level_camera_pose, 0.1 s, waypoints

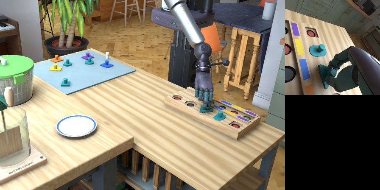R 296 690 1268, -2 99 -12, 1 -12 -99, 9, tips 16 33 124, 24 57 125, 7 57 126, -11 43 56, -22 41 51. Base. Camera 751, 2 46 89, 100 -4 0
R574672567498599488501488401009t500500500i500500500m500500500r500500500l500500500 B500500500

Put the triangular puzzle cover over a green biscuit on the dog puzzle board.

R574674567496600494501494400000t500510497i500496499m499492496r501500500l501499501 B500501500
